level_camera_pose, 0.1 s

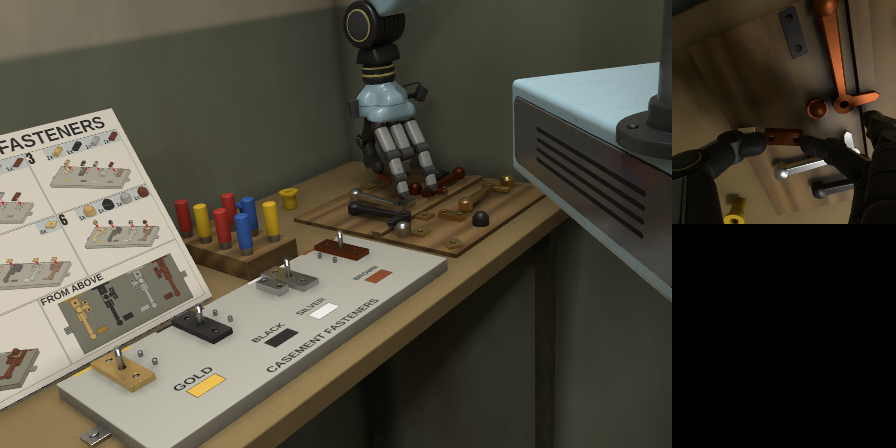R 58 357 1178, 0 100 0, 45 0 -89, 37, tips 0 -32 158, 30 101 173, 0 29 160, -30 104 172. Base. Camera 401, -4 35 93, 99 11 0
R515589544500600500545500411037t500500500i500500500m500500500r500500500 B500500500

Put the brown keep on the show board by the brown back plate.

R515589544500600500545500411022t500508497i500495503m500487495r500494503
